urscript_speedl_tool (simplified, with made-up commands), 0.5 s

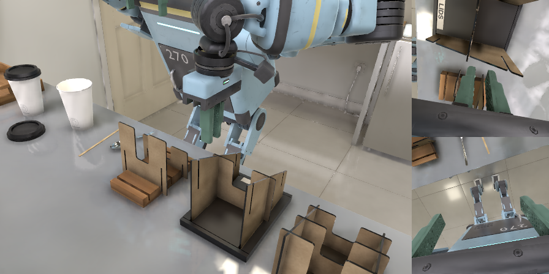R -146 166 877, 0 100 0, -77 0 64, 110. L 18 315 520, -1 100 -1, -58 -2 -82, 16. Base. Camera 497, 1 53 85, 100 -3 0

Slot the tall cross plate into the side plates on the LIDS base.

right: speedl(in_tool([0.000, 0.000, 0.000, 0.00, 0.00, 0.00]), a=5)
right: rq_move(0)
left: speedl(in_tool([-0.195, 0.044, 0.028, -0.02, 0.00, 0.00]), a=5)
left: rq_move(218)
set_base([0.000, 0.000, 0.000])
